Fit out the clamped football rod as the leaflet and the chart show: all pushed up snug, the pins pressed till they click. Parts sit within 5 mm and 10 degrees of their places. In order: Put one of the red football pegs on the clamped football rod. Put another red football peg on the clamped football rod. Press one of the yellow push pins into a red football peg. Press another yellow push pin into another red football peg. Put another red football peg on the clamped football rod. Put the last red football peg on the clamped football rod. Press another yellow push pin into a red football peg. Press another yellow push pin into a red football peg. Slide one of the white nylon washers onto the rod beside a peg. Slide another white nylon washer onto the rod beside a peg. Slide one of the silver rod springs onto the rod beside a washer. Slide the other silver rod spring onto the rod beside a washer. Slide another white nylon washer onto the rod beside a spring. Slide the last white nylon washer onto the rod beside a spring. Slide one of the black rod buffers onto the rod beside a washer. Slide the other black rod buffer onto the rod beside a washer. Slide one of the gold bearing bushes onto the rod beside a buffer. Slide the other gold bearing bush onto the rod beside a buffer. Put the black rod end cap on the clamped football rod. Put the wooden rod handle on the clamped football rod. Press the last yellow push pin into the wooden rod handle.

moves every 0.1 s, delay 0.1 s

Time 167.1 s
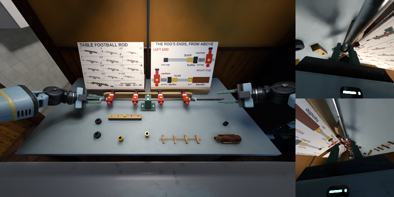C546 R596601345430557542499559419038e642548248 L424616357571558541501441581025e364549270 E500546

hold
L501500500
L500500500500500499513
hold
L499500500500500500500
hold
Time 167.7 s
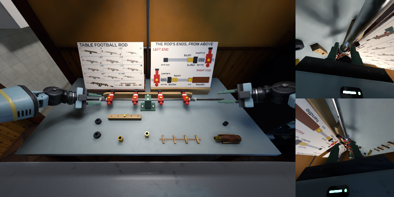C546 R596601345430557542499559419038e642548248 L424616357571557541500441581038e364549270 E500546

L499499499
L499496497
L498492494
L496488488501500504500
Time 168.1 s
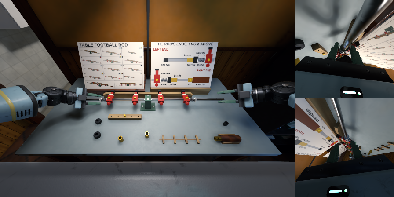C546 R596601345430557542499559419038e642548247 L424615356571557541500441581038e363548268 E500546

L496487483502500508500
L498493484502500513500
L501501487502500517500
L502504489503500518500
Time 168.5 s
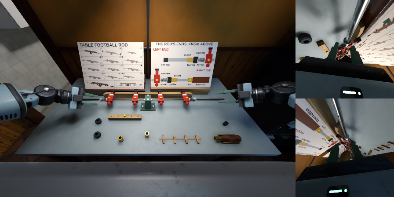C546 R596600345430557542499559419038e642548248 L422611350562566543509440579038e361539264 E500546

L500505490503500517500e506472504
L500505492502501515500e504485503
L500505493501501513500e502494502
L500504494502500513500e502496502
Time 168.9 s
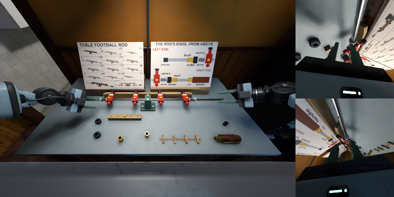C546 R596601345430557542499559419038e642548248 L423613346545577545525440576038e362531265 E500546

L500504494502500513500e502498503
L500504494502500512500e501499502
L500508491501501517511e501506505
L501508488502501525500e504511511
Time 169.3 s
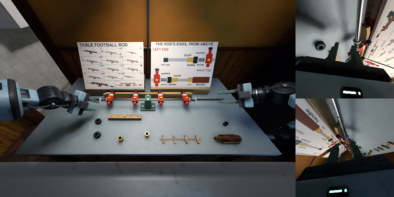C546 R596601345430557542499559419038e642547247 L423615343529583548537444575038e363531266 E500546

L500511485503501531500e508515519
L500509484503502535500e515517528
L499510482501502538500e524521538
L500510482500501538500e532522543
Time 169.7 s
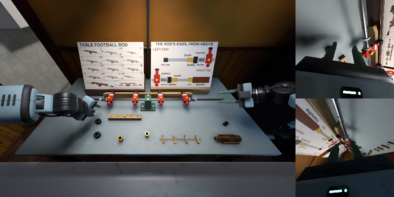C546 R596600345430557542499559419038e642548247 L423619336489586550561466572049e370539278 E500546

L501510483499501535500
L501506488499501526500
L500505492499500517500
L499502496500500509500
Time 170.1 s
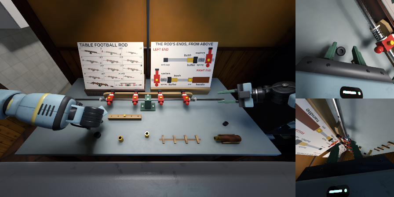C546 R596601345430557542499559419038e642548248 L423623330454573551571496570049e383544292 E500546

L499501498
hold
hold
hold
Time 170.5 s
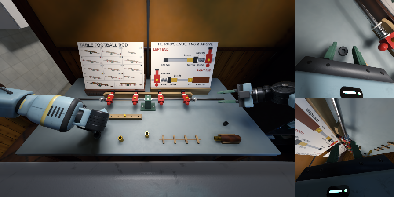C546 R596601345430557542499559419038e642548248 L423623329450570551571500570049e385545293 E500546

L500504500
L500509500499500500500
L500514500
L501517500
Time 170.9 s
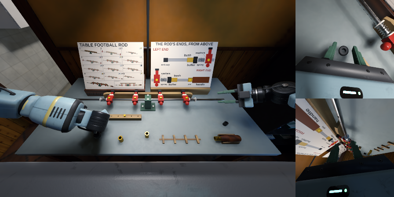C546 R596601345430557542499559419038e642548248 L423627329450571550571501570049e385547294 E500546

L501514500
L500509500
hold
L500501500
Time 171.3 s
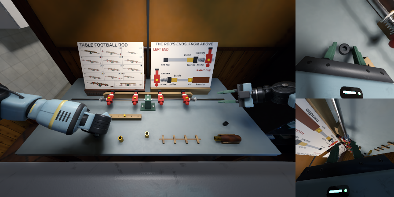C546 R596601345430557542499559419038e642548248 L423631329450571550571501570049e386550294 E500546

L500500500500500500460
L500500500500500500460
L500500500500500500460
L500500500500500500490
